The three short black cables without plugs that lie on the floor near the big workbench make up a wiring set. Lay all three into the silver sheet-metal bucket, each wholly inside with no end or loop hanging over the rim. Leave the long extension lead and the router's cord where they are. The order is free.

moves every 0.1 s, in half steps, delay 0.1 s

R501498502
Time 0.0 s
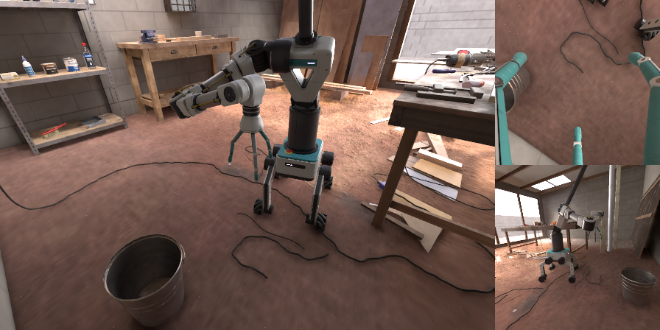C532 R500615441500600500592500461175t500404700i583548700m417548700e431568491

E507500
E524500
E551500
E581500
E610500
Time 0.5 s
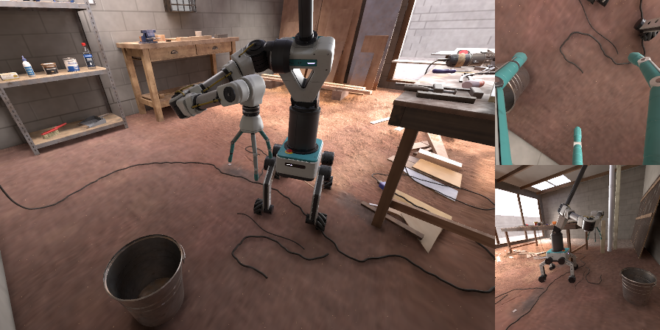C532 R500615441500600500592500461175t500404700i583548700m417548700e431568491

E635500
E654500
E667500
E672500
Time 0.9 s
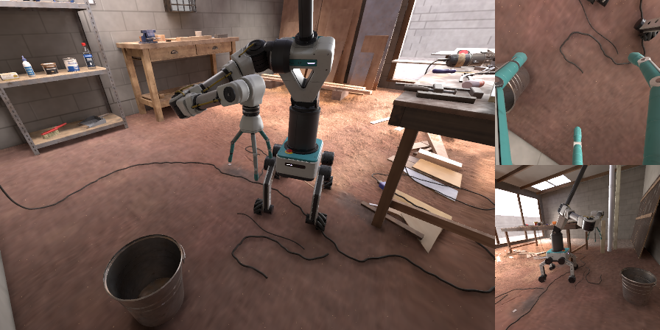C532 R500615441500600500592500461175t500404700i583548700m417548700e431568491

E671500
E662500
E646500
E624500
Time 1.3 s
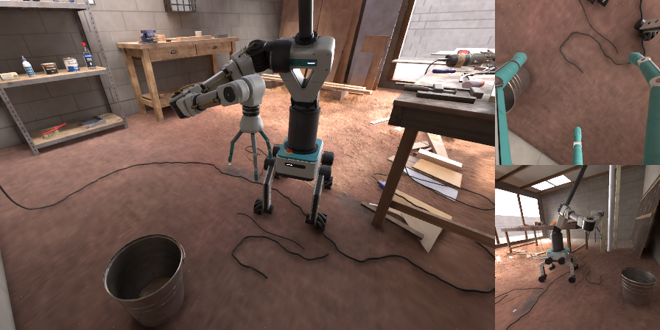C532 R500615441500600500592500461175t500404700i583548700m417548700e431568491

E597500
E565500
hold
hold
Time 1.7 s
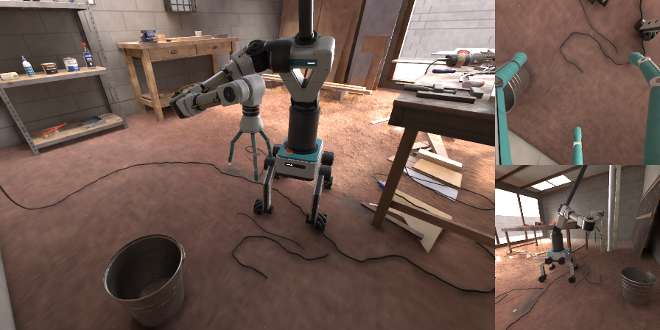C532 R500615441500600500592500461175t500404700i583548700m417548700e431568491

hold
hold
hold
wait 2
B498498503
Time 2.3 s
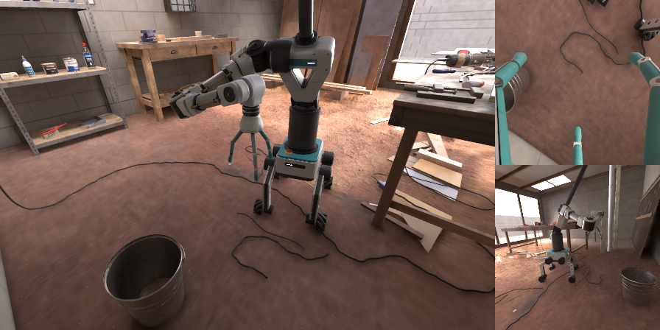C532 R500615441500600500592500461175t500404700i583548700m417548700e431568491

B492492511
B483483525
R501496502 B473474538
B465466550
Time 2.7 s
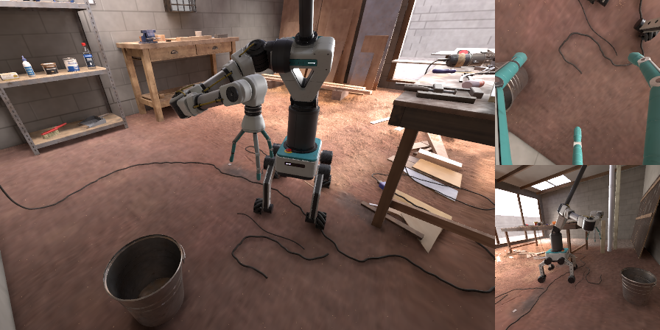C532 R503615444500600500594500466175t500404700i583548700m417548700e431567491

B459459559
B456455565
B455454566
B456455565
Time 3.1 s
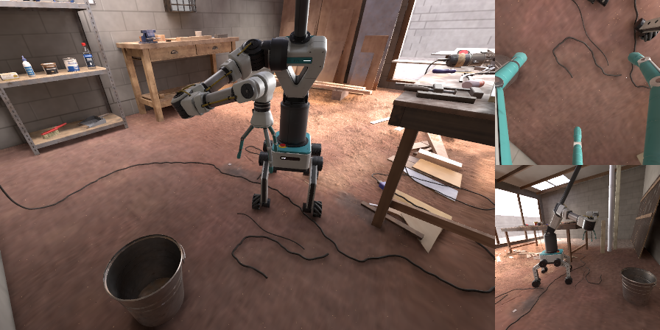C532 R512615455500600500598500482175t500404700i583548700m417548700e434567489

B459458561
B464464554
B470472543
B479480530
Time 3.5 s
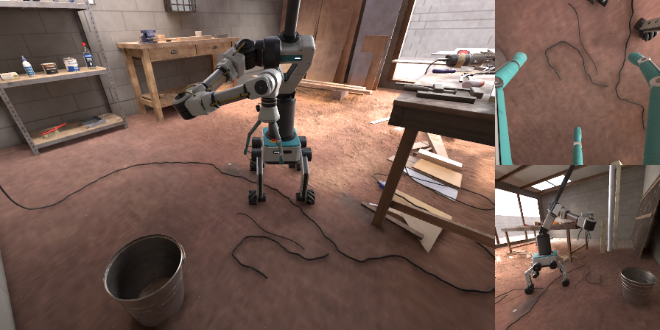C532 R519615467500600500600500499175t500404700i583548700m417548700e436568487

B489490516
hold
hold
hold
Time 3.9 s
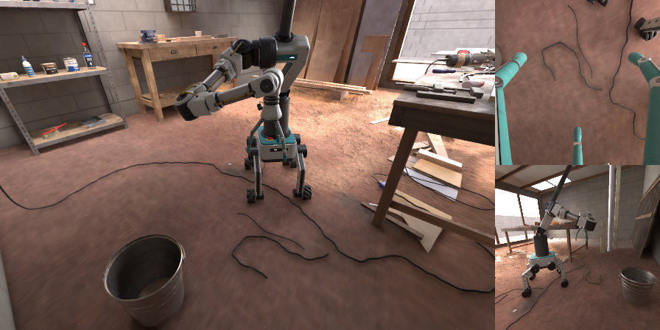C532 R521615470500600500600500503175t500404700i583548700m417548700e438568487

hold
hold
R500526504500496500500t500503500i497499500m503499500e483490509
R499558508500490500500t500509500i492496500m508496500e479494516
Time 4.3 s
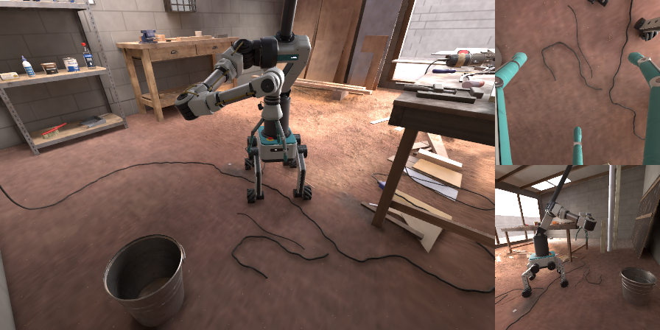C532 R521615470500600500600500503175t500404700i583548700m417548700e437567487

R497590512500484500500t500512500i490494500m510494500e476508526
R497608516500478500500t500511500i491494500m509494500e481528535
R496620518500474500500t500511500i491494500m509494500e485536539
R496626518498470500500t500511500i491495500m510495500e489538539
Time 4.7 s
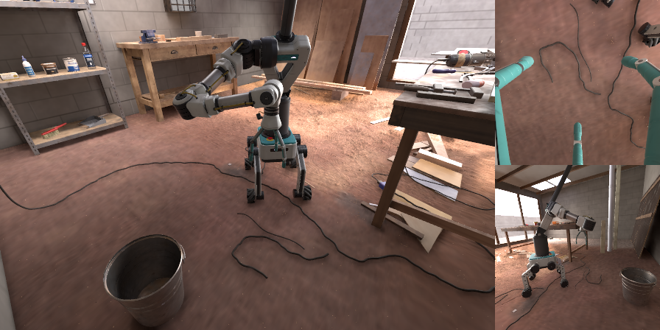C532 R520631472500600500599500513151t500418700i571541700m429541700e434570491

R498628518498466500500t500511500i490495500m510495500e491536537
R496628518498464500500t500511500i490495500m510495500e495536534
R496628518500462500500t500511500i490494500m509494500e500534528
R496628518500462500500t500511500i491494500m509494500e502536526
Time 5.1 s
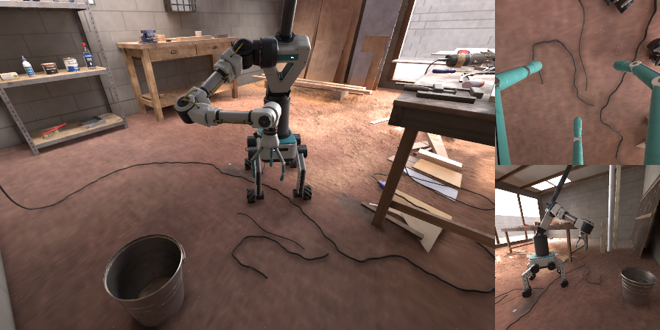C532 R519653475500600500594500533123t500433700i559534700m441534700e433576497

R498628518500460500500t500511500i490494500m510494500e508536523
R498628518498460498500t500511500i490494500m510494500e510534521
R496628518498462498500t500511500i490494500m510494500e515534517
R496628518498462500500t500512500i490494500m510494500
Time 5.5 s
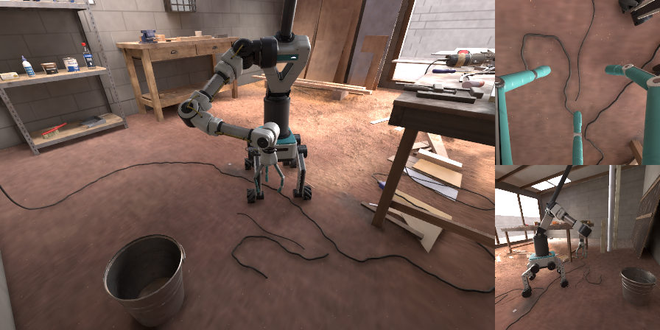C532 R519676478500600500584500555094t500447700i547527700m453527700e436583500

R496628518498464500500t500512500i490494500m510494500
R498626518498466500500t500512500i490494500m510494500
R494628518500470500500t500512500i489494500m511494500
R497626516500474500500t500511500i489494500m511494500e539540511
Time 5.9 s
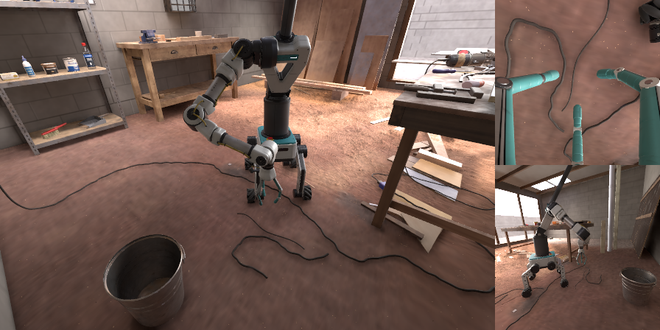C532 R518699481500600500570500571064t500463700i534519700m466519700e441590503

R497620516498482500500t500506500i495497500m505497500e541540512
R497610514498488500500t500504500i495497500m505497500e541538512
R499594514t500508498i491495498m509495498e539538515
R497576510t500501500i498499500m502499500e533532513
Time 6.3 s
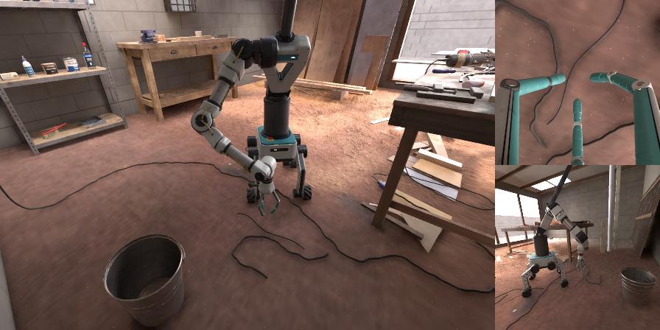C532 R518720483500600500562500578045t500472700i526515700m474515700e448597505

R497548508e521520510
hold
hold
hold
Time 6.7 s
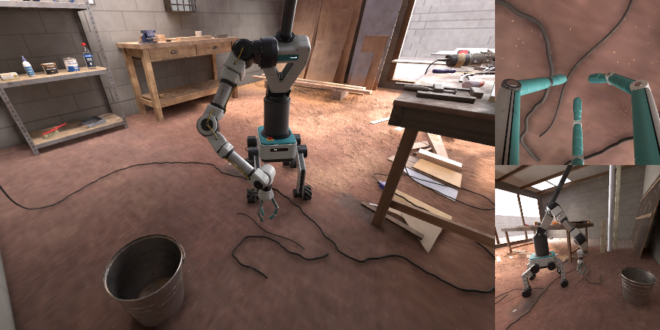C532 R517728484500600500562500579042t500472700i524514700m476514700e451599506

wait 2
R502496500
R504494500
hold
R502496500
hold
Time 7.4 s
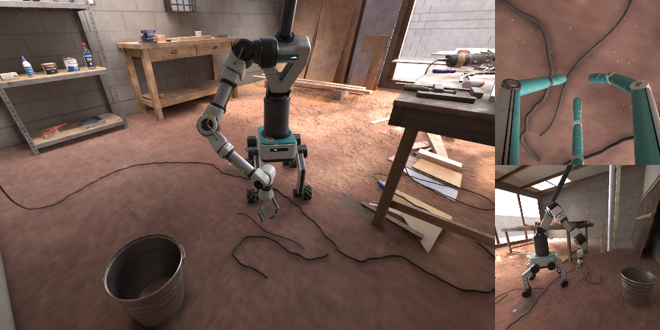C532 R518728484500600500562500579043t500472700i524514700m476514700e451599506

hold
R503520492500508500500
R505544486500514500500
R507562483500520500500
R505564484498520500500
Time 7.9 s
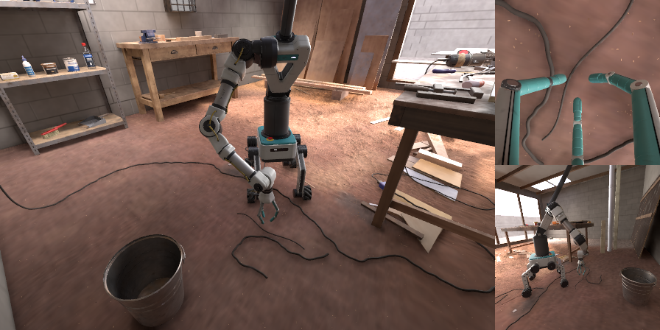C532 R518734483500600501567500574043t500472700i524514700m476514700e455602506

R503558488498516500500
R500552496
R500540498
R502528500
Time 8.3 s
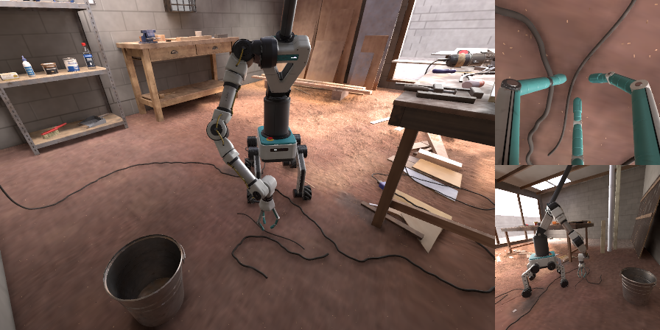C532 R519744481500600500572500570043t500472700i524514700m476514700e462607508

R502516500
R500506500
hold
hold
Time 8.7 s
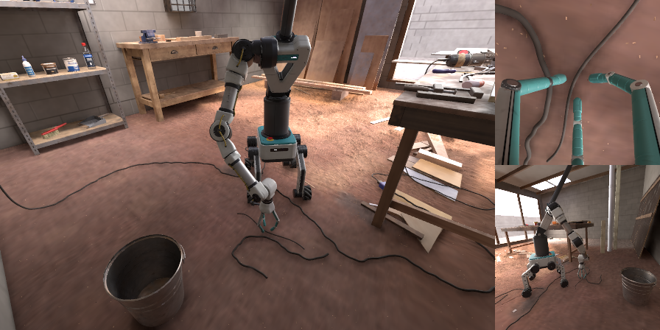C532 R519747481500600500572500570043t500472700i524514700m476514700e464608509

hold
R500502500
R500506500
R500510500
R502510500
R502512500
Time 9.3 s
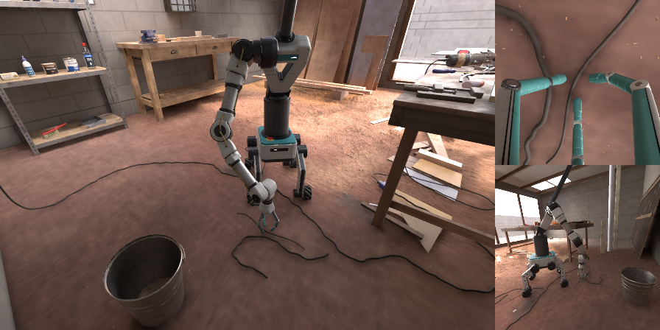C532 R519748481500600500572500570043t500472700i524514700m476514700e466608509

R502512502
R498512502
R500496502
R500496502
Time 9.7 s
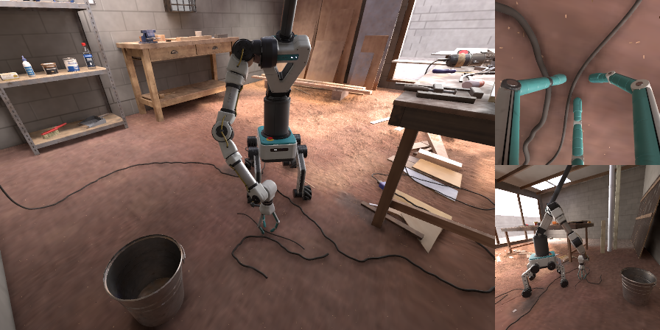C532 R519749481500600500572500569043t500472700i525514699m476514699e467609509

hold
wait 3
R500502502
R500506502t500504500i497499500m503499500
Rt500506500i495498500m505498500
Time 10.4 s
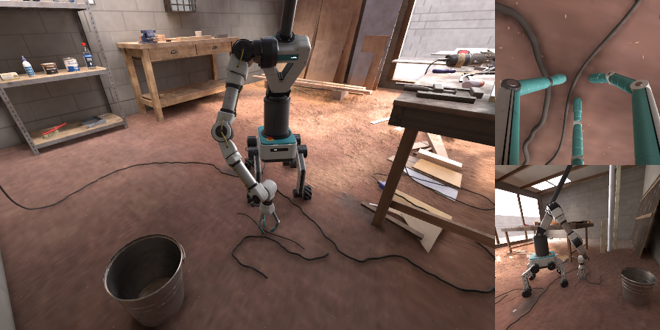C532 R519749481500600500572500570043t500472700i524514700m476514700e467609509

hold
R500506502t500506500m505497500
Rt500507500
Rt500507499
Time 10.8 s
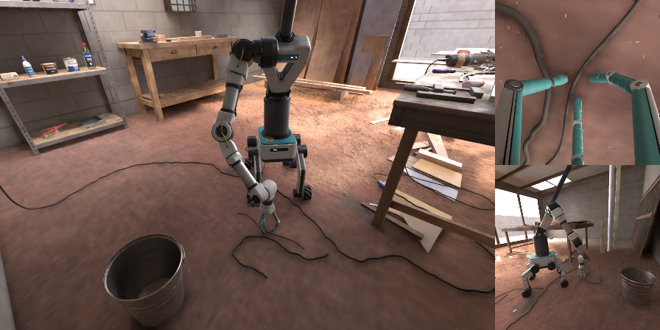C532 R519749481500600500572500570041t500475700i525514700m477514700e467609509

Rt500508499i494497499m505496499
Rt500507499i495497499
R498506504500500500500t500506500i495498500m505497500
hold
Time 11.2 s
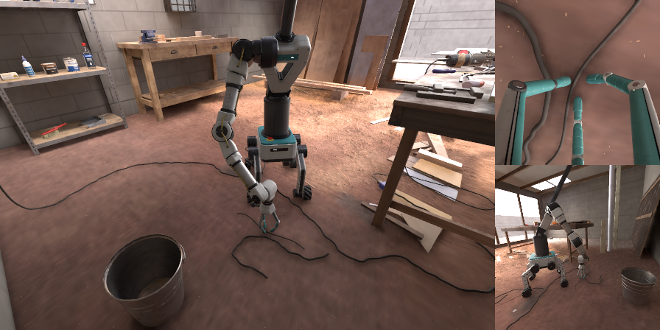C532 R520749481500600500572500570032t500481700i520511699m478513700e467609509

R498506504t500506500i496498500m500499500
Rt500507499i496498500
Ri496498500
Rt500506499i496498500
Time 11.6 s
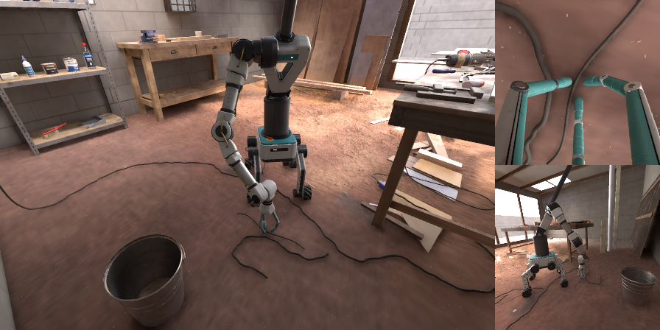C532 R519749480500600499572501569026t500483700i514508699m478515700e466609509

Ri496498500
Ri496498500
Ri496497500
Rt500506500i495497500
Rt500506500
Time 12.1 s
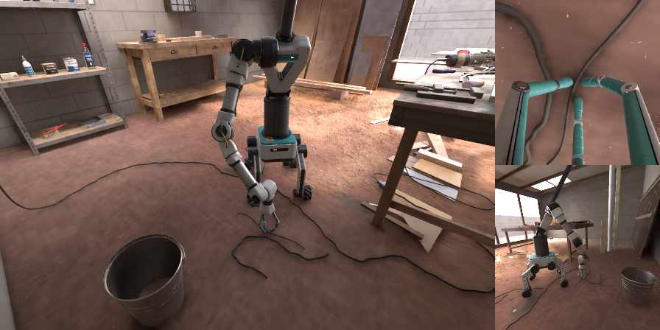C532 R519749480500600499572500570022t500486700i512506700m477513700e467609509

Rt500506500i495498500
Rt500507499i494497499
Rt500508499
Ri494496499
Rt500508499
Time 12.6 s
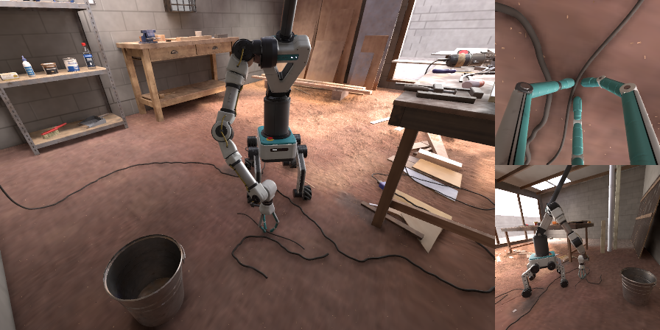C532 R519749480500600499572501569017t500489700i508505700m478513700e466609509

Rt500507499i495497500
Rt500507499
Rt500508499i494497499
Ri494496499
Ri493496499
Rt500509499
Rt500510498
Ri492495498
Rt500511498
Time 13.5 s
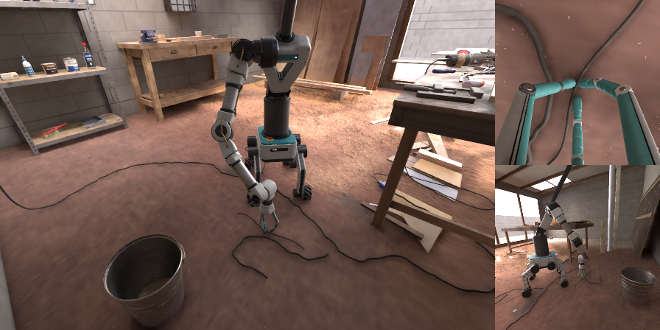C532 R518748480499600499572501569016t500491702i507505702m478513700e466609509

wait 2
Rt500509497i492495497m504498499
Rt500514494i486491493m511494497
Rt500519492i479487490m517490495
Rt500521492i478486490m515491495
hold
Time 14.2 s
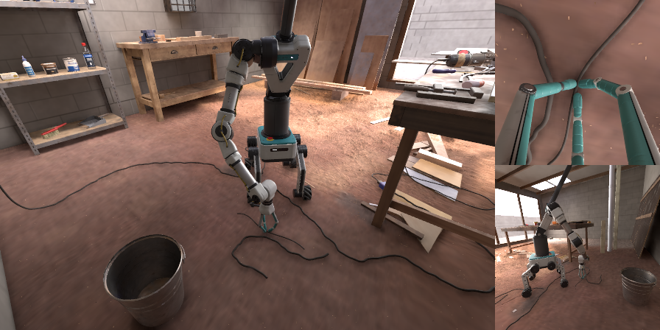C532 R518749480500600499572501569003t500492701i506505700m493504695e466609509

hold
Ri478486490
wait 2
R505486508
R505460508
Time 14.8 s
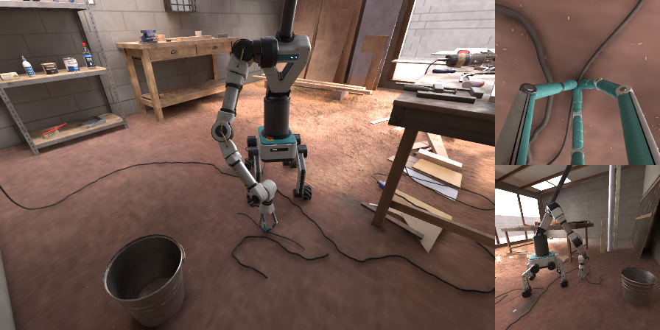C532 R519749481500600499572500570000t500495700i505506700m496502694e466609509

R502428502t500518493
R500402498i479483490
R500384496
R499370494e434450478
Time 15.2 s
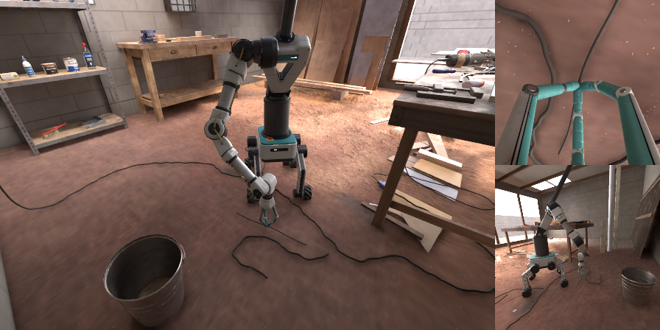C532 R519734481500600499572500569000t500497700i503508701m495504694e455603508

R499364484m503498499e438446473
R498362476e446444471
R501366466e456448470
R500366456
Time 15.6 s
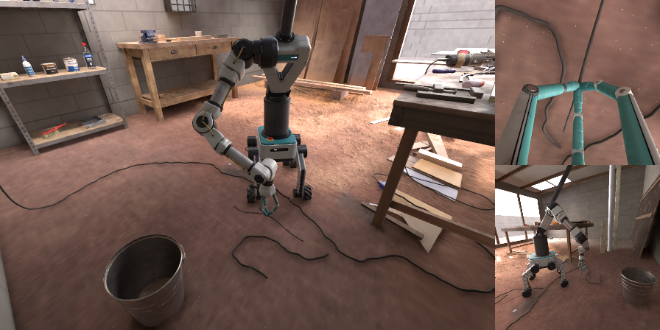C532 R519711476501600499572500570000t500497700i503508701m495504694e445594503

R500368450
R500370448
R500370448
R500370448e485448465
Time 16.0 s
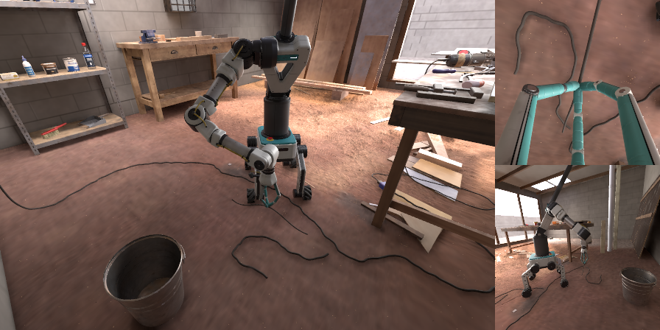C532 R519685466501600499572500570000t500497700i503508701m495504694e440585498

R499370446e487446463
R501370446e491446463
R500370448e495450465
R500370450e497450468
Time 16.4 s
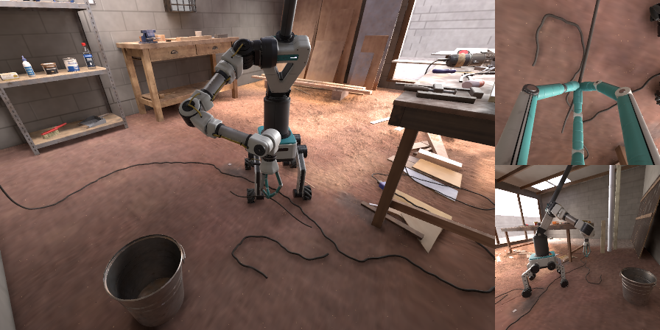C532 R519666458501600499572500569000t500497700i503508701m495504694e437575492

R500374458e497452470
R501380468
R502396482
R501412492
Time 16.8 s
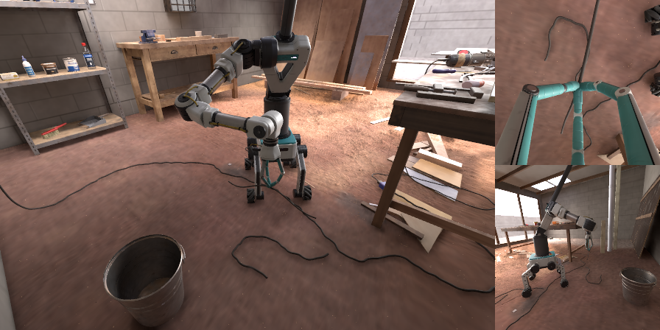C532 R518645452501600499572500570000t500497700i503508701m495504694e436567488

R500444498
hold
hold
hold
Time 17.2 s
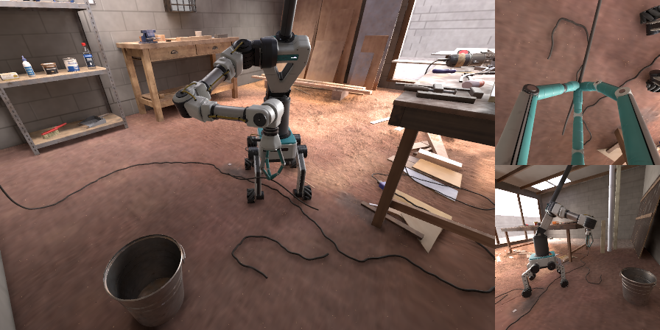C532 R518638451501600500572500570000t500497700i503508701m495504694e436565486

hold
hold
hold
hold
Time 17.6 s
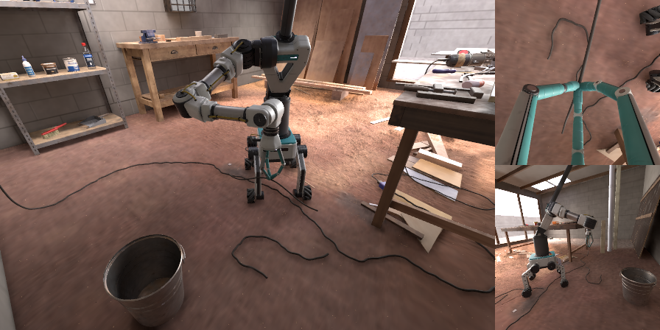C532 R518638451500600500572500570000t500497700i503508701m495504694e436565486

R500498502
hold
hold
R502498502 B501498500
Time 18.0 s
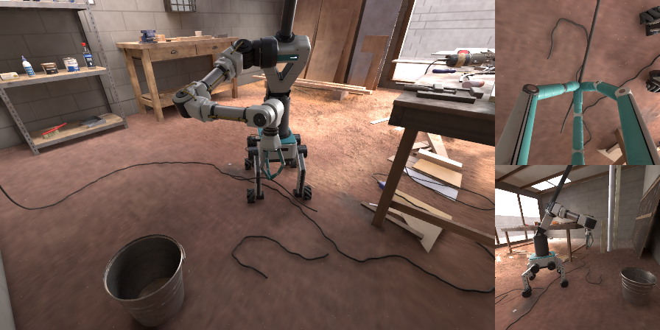C532 R518638451500600500572500570000t500497700i503508701m495504694e436565486

B503494500
B506487500
B509479500
B513471500
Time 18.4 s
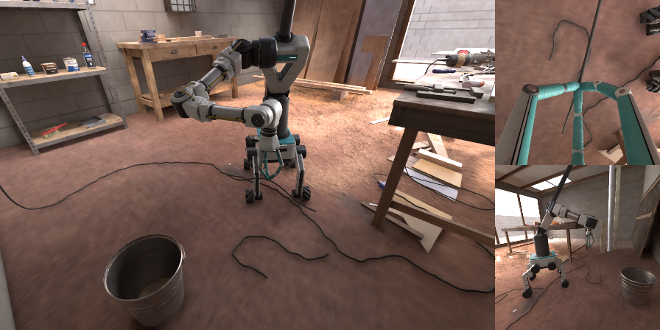C532 R512638448500600500572500570000t500497700i503508701m495504694e431565484

B516465501
B519459501
B522454500
Rt500516493 B524449500
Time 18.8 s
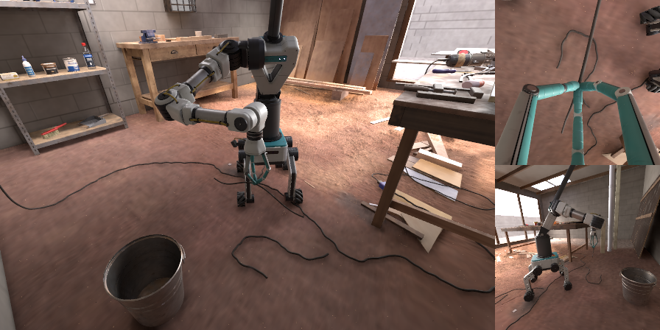C532 R498638441500600500572500570000t500497700i503508701m495504694e414565476

B526444500
B527440501
Rt500516494 B529437501
B530435500
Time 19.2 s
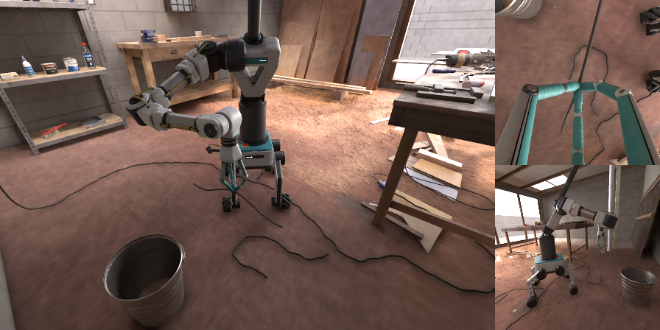C532 R473639429500600500572500570000t500497699i503508701m495504694e390565464

B531433500
Ri480482489m503497499 B531432500
B531432501
B531434501
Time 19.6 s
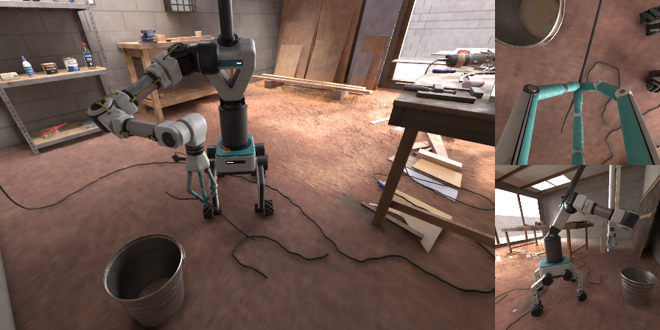C532 R446639414501600500572500570000t500498700i503508701m495504695e363565449

B530436500
B529438500
B527441500
B525445500
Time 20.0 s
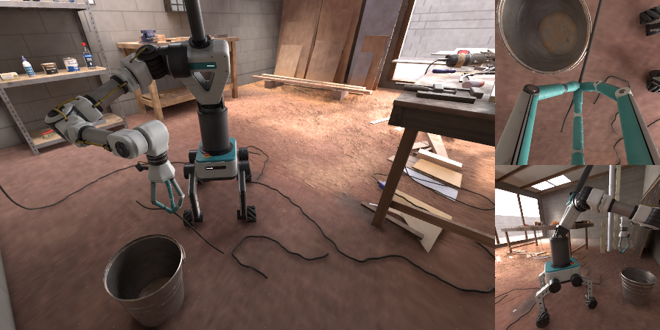C532 R420639401501600500572500570000t500498700i503508701m495504695e337565436

B523450500
B521455501
B518461501
B515468500
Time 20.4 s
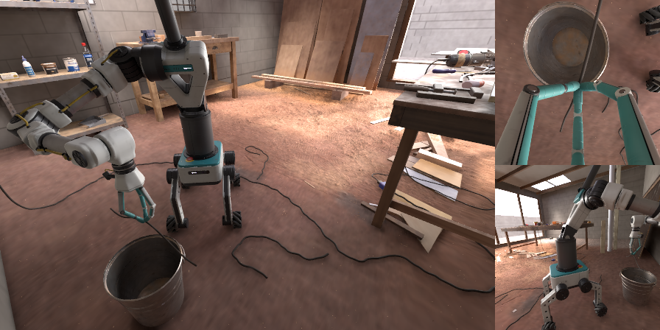C532 R401639391501600500571500570000t500498700i503508701m495504695e319565426

B512475500
B509481500
B505488500
hold
